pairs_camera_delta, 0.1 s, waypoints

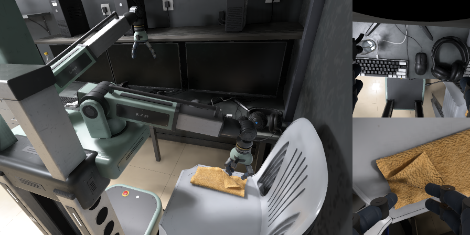R 271 251 873, 2 83 56, -80 -32 50, 36, tips 0 -27 145, 12 26 147, -12 26 146. L -203 -391 1246, 9 84 54, 94 11 -34, 126, tips 0 75 145, 12 -74 147, -12 -74 147. Camera 1433, -9 -84 -54

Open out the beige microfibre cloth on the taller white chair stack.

R: position x=-10 y=-5 z=+9 rotation rx=-0.2 ry=+9.4 rz=+4.9 grip=+1 thumb thumb_x=+0 thumb_y=+0 thumb_z=+0 index index_x=+0 index_y=+0 index_z=+0 middle middle_x=+0 middle_y=+0 middle_z=+0 | L: position x=+0 y=+0 z=+0
